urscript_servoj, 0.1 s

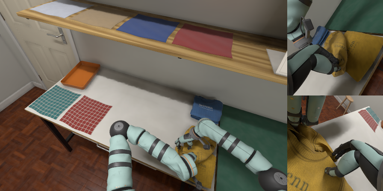R joints 108 23 -83 64 141 -80 -18, 527 84 854, -8 -23 -97, -19 96 -22, 36, tips 13 15 104, 18 63 105, 3 63 105. L joints 94 56 -65 139 93 -108 120, 426 60 906, 0 0 -100, -95 31 0, 0, tips 11 -36 104, 19 -43 106, 4 -36 103. Torso joints 144. Base. Camera 117 202 1641, 64 22 -74, 38 -92 5
servoj([1.8806, 0.4000, -1.4555, 1.1175, 2.4689, -1.4010, -0.3151]) # right
rq_move(142) # right
set_thumb([0.013, 0.015, 0.104]) # right
set_index([0.018, 0.063, 0.105]) # right
set_middle([0.003, 0.063, 0.105]) # right
servoj([1.6438, 0.9764, -1.1335, 2.4277, 1.6166, -1.8899, 2.0985]) # left
rq_move(255) # left
set_thumb([0.011, -0.036, 0.104]) # left
set_index([0.019, -0.043, 0.106]) # left
set_middle([0.004, -0.036, 0.103]) # left
set_torso([0.144])
set_base([0.000, 0.000, 0.0000])

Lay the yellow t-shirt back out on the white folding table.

servoj([1.8806, 0.4020, -1.4553, 1.1200, 2.4681, -1.4006, -0.3149]) # right
rq_move(150) # right
set_thumb([0.013, 0.018, 0.104]) # right
set_index([0.018, 0.062, 0.105]) # right
set_middle([0.003, 0.061, 0.105]) # right
set_thumb([0.019, -0.073, 0.079]) # left
set_index([0.014, -0.015, 0.089]) # left
set_middle([0.005, -0.028, 0.097]) # left
